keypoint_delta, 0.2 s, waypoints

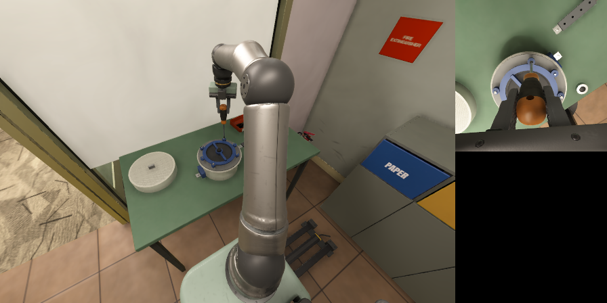R -19 425 656, 0 100 0, 100 0 -9, 31. Base. Camera 723, 0 73 68, 100 0 0

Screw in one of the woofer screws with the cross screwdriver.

R499502501517500519483500480 B500500500
